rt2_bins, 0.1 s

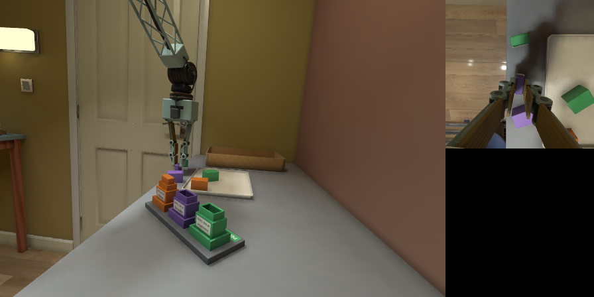R 893 329 62, 0 0 -100, 57 -82 0, 17. Base. Camera 441 -385 252, 69 71 -15, 72 -69 8

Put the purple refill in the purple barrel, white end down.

0 128 128 132 128 128 129 242 128 128 128
